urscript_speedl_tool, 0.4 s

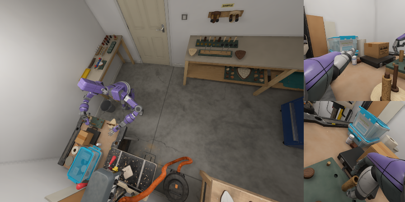R -1255 1442 319, 0 100 0, 8 0 -100, 37, tips 15 21 125, 24 72 126, 6 73 126, -10 40 66. L -876 1454 228, -65 76 9, 54 37 76, 30, tips 56 -104 74, 27 -144 97, 4 -153 102, -18 -145 97. Base. Camera 1553, -20 90 38, 98 21 0

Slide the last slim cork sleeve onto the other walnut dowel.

speedl(in_tool([0.000, 0.001, 0.043, 0.00, 0.00, 0.00]), a=5) # right
rq_move(157) # right
set_thumb([0.000, 0.000, 0.000]) # right
set_index([0.000, 0.000, 0.000]) # right
set_middle([0.000, 0.000, 0.000]) # right
set_ring([0.000, 0.000, 0.000]) # right
speedl(in_tool([0.000, 0.000, 0.000, 0.00, 0.00, 0.00]), a=5) # left
rq_move(175) # left
set_thumb([0.000, 0.000, 0.000]) # left
set_index([0.000, 0.000, 0.000]) # left
set_middle([0.000, 0.000, 0.000]) # left
set_ring([0.000, 0.000, 0.000]) # left
set_base([0.000, 0.000, 0.000])
